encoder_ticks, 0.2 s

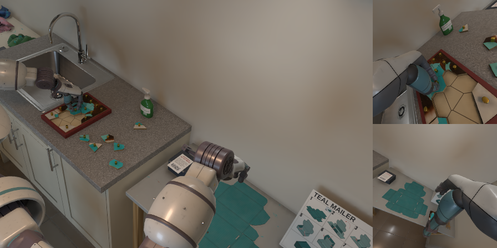R joints 29 106 17 100 101 -73 15, 606 -571 1355, 0 0 -100, 100 0 0, 119, tips 21 -14 152, 30 130 154, 6 130 155. L joints 115 81 -104 111 65 -45 34, 675 458 966, 2 0 -100, -99 12 -2, 0, tips 21 -45 154, 24 -73 155, 9 -54 86. Torso joints 477. Base. Camera -73 -968 2286, 57 49 -66, 71 -70 10
2373,3249,2246,3189,3195,1216,2221,119,21,-14,152,30,130,154,6,130,155,3353,2975,868,3314,2788,1541,2433,0,21,-45,154,24,-73,155,9,-54,86,477,0,0,2048

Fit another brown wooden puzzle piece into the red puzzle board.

2374,3249,2246,3189,3195,1216,2221,119,21,-14,152,30,130,154,6,130,155,3350,2972,868,3307,2788,1546,2431,0,21,-49,153,25,-69,155,9,-54,87,477,0,0,2048
